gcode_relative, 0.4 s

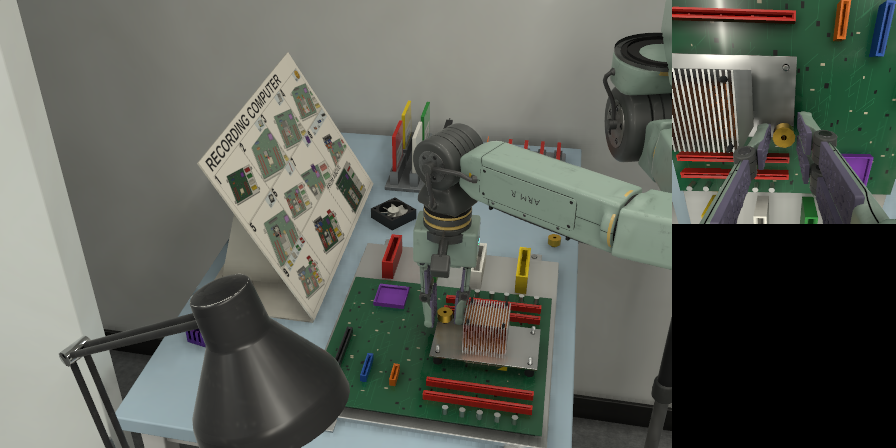R 486 209 61, 0 0 -100, 100 2 0, 27. Base. Camera 359 1136 809, 24 -81 -54, -97 -26 -5

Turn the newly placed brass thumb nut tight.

G91 G1 X0.0 Y0.6 Z-0.4 A0.0 B0.1 C-17.1 S13.2
